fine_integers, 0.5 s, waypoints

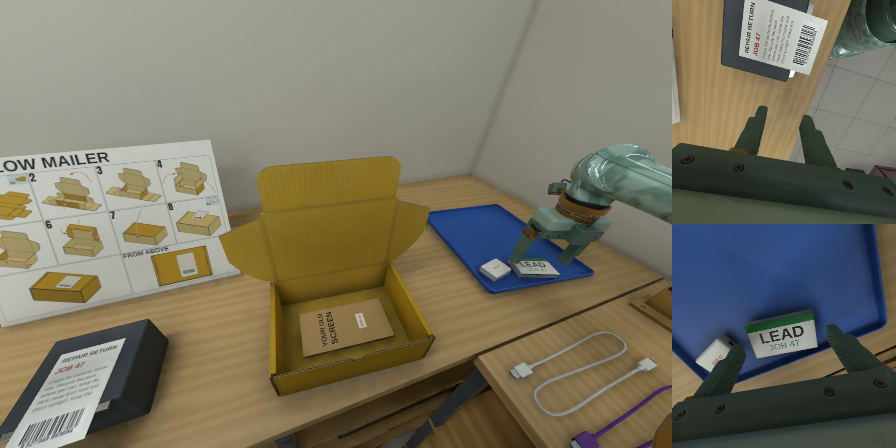R 382 -588 43, 0 0 -100, -37 -93 0, 98. L 384 329 170, 0 -1 -100, -100 0 0, 40. Base. Head -20 37. Camera 204 -30 410, 75 -27 -60, -34 -94 0
38203,-58772,4287,-30805,5947,50,9824,38439,32901,16980,22146,-22177,55,4005,0,0,0,-3491,6487

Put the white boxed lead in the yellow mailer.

38125,-58740,1567,-30806,5953,33,9824,38442,32932,17006,22151,-22178,60,4005,3,0,1,-3463,6486
